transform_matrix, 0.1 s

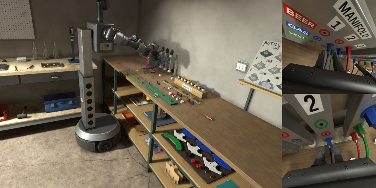R 764 -121 990, 64 -1 -77, -3 -100 -1, 25. L 770 183 1030, 63 -40 -67, -2 -87 50, 25. Base. Camera -560 -1969 1572, 46 79 -41, 88 -47 7
right matrix: 0.766 -0.028 0.642 0.764 -0.025 -1.000 -0.014 -0.121 0.642 -0.005 -0.767 0.990; gripper: 0.025
left matrix: 0.775 -0.018 0.631 0.770 0.304 -0.865 -0.398 0.183 0.554 0.501 -0.665 1.030; gripper: 0.025
base: 0.000 0.000 0.000

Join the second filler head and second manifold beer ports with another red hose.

right matrix: 0.726 -0.050 0.686 0.743 -0.088 -0.996 0.021 -0.123 0.682 -0.076 -0.728 1.039
left matrix: 0.736 -0.017 0.677 0.750 0.346 -0.850 -0.398 0.196 0.582 0.526 -0.619 1.067
